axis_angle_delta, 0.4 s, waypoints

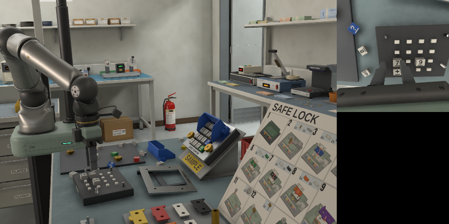R 617 181 61, 0 1 -100, 99 17 0, 30. Base. Camera 1634 120 428, -94 28 -21, 29 96 -3

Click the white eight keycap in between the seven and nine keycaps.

position: -6.3 1.0 -0.6; rotation: 0.17 0.07 0.98 18.9; gripper: 2.7
base: 0.0 0.0 0.0
